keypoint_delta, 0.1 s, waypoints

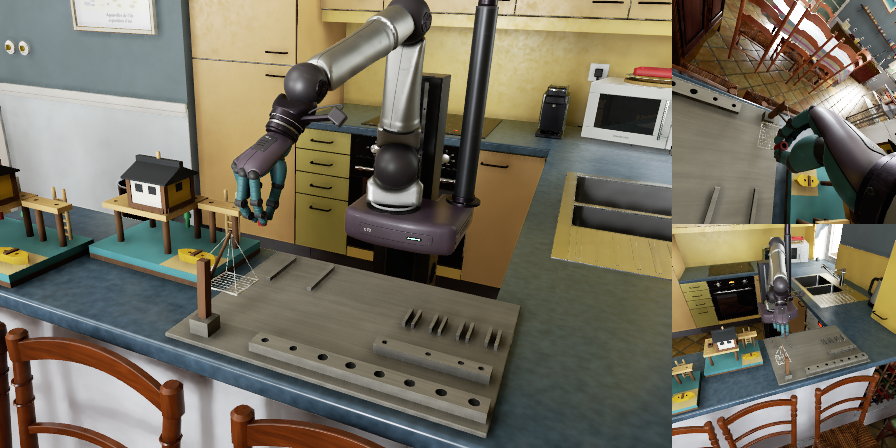R -113 324 865, 0 100 -1, -66 -1 -75, 6, tips 15 36 124, 24 56 126, 6 59 125, -10 43 56, -22 42 51. Base. Camera 496, 1 36 93, 100 -3 0

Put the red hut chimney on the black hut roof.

R379435597498499495503499508t502511496i499494498m500495498r500500500l501500501 B500500500
